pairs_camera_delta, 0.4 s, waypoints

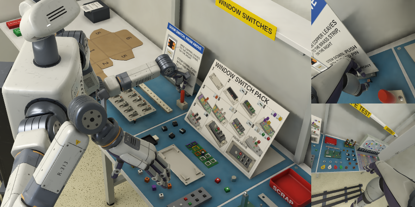R -37 168 1141, 0 78 63, 100 3 -4, 96, tips 15 -12 123, 21 106 124, 4 106 125, -13 107 122, -28 104 102. L 120 -70 2236, 4 75 66, -58 56 -59, 8, tips 15 -31 124, 16 -63 126, 6 -44 74, -10 -40 66, -22 -39 59. Base. Camera 1392, 0 -78 -63

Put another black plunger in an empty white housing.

R: position x=+0 y=+1 z=+0 | L: position x=+3 y=+14 z=+8 grip=-1 thumb thumb_x=+0 thumb_y=+1 thumb_z=+0 index index_x=+0 index_y=+0 index_z=+0 ring ring_x=+0 ring_y=+0 ring_z=+0 little little_x=+0 little_y=+0 little_z=+0 | base forward=+0 left=+0 turn_left=+0.0
